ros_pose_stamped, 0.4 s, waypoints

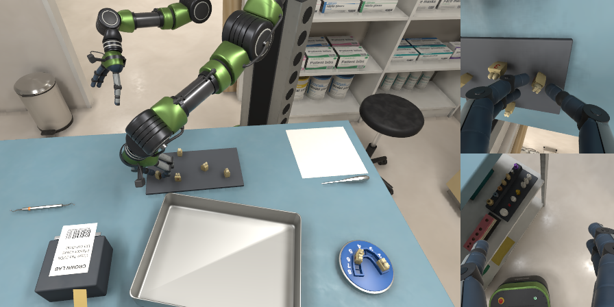R 582 -231 40, 49 0 -87, -2 -100 -1, 126, tips 0 -75 146, 12 74 147, -12 74 147. L 675 189 37, -34 -7 -94, 66 -72 -19, 25, tips 0 19 145, 12 -18 146, -12 -29 147. Base. Camera 923 680 703, -50 -44 -75, -69 73 3
right_pose: {position: {x: 0.5816, y: -0.2309, z: 0.0404}, orientation: {x: -0.968, y: 0.012, z: -0.252, w: 0.005}}
right_gripper: {position: 0.1261}
right_thumb: {thumb_x: 0.0000, thumb_y: -0.0748, thumb_z: 0.1456}
right_index: {index_x: 0.0115, index_y: 0.0736, index_z: 0.1467}
right_middle: {middle_x: -0.0115, middle_y: 0.0736, middle_z: 0.1467}
left_pose: {position: {x: 0.6746, y: 0.1885, z: 0.0367}, orientation: {x: -0.911, y: -0.371, z: 0.175, w: 0.033}}
left_gripper: {position: 0.0253}
left_thumb: {thumb_x: 0.0000, thumb_y: 0.0188, thumb_z: 0.1454}
left_index: {index_x: 0.0115, index_y: -0.0180, index_z: 0.1464}
left_middle: {middle_x: -0.0115, middle_y: -0.0293, middle_z: 0.1465}
base: {forward: 0.0000, left: 0.0000, turn_left: 0.000}

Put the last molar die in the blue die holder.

right_pose: {position: {x: 0.5819, y: -0.2310, z: 0.0402}, orientation: {x: -0.968, y: 0.012, z: -0.252, w: 0.005}}
left_pose: {position: {x: 0.6749, y: 0.1885, z: 0.0366}, orientation: {x: -0.911, y: -0.371, z: 0.175, w: 0.033}}
left_gripper: {position: 0.0152}
left_thumb: {thumb_x: 0.0000, thumb_y: 0.0120, thumb_z: 0.1454}
left_index: {index_x: 0.0115, index_y: -0.0102, index_z: 0.1466}
left_middle: {middle_x: -0.0115, middle_y: -0.0294, middle_z: 0.1466}
base: {forward: 0.0001, left: 0.0002, turn_left: 0.000}
